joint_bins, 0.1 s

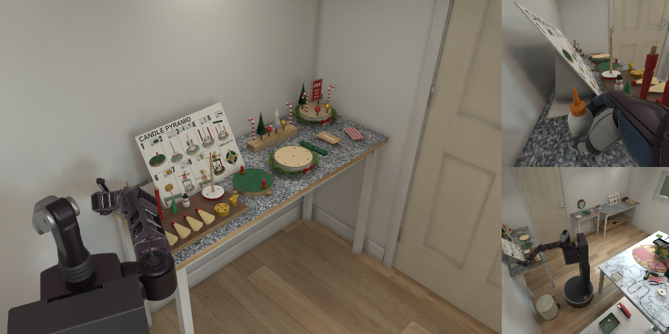R joints 90 5 -132 47 -123 68 -7, 727 -163 853, 74 -2 -67, -4 -100 -1, 31, tips 12 16 104, 19 58 105, 5 60 105, -9 36 47, -18 35 42. Torso joints 585. Base. Camera -749 -112 1949, 77 -28 -57, -35 -94 -1

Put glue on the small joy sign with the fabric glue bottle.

128 128 128 128 128 128 128 50 128 128 128 128 128 128 128 128 128 128 128 128 128 128 128 128 128 128 128
